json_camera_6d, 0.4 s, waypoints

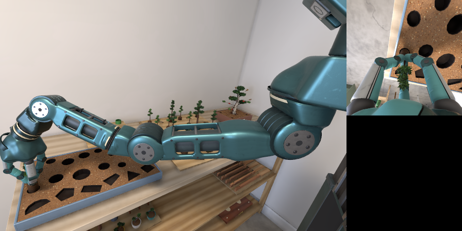R -423 186 494, -18 90 40, 93 3 36, 0, tips 0 -7 152, 8 4 152, -8 4 152. Base. Camera 477, 10 -92 -37
{"arm": {"position": [-0.423, 0.186, 0.494], "rotation": [-0.314, -0.442, 0.840, 0.932, 0.026, 0.361], "gripper": 0.000, "thumb": [0.000, -0.007, 0.152], "index": [0.008, 0.004, 0.152], "middle": [-0.008, 0.004, 0.152]}, "base": [0.000, 0.000, 0.000]}

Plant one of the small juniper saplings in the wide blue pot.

{"arm": {"position": [-0.424, 0.200, 0.500], "rotation": [-0.313, -0.442, 0.841, 0.932, 0.027, 0.362], "gripper": 0.000, "thumb": [0.000, 0.001, 0.148], "index": [-0.004, -0.001, 0.145], "middle": [0.003, -0.001, 0.146]}, "base": [0.000, 0.000, 0.000]}
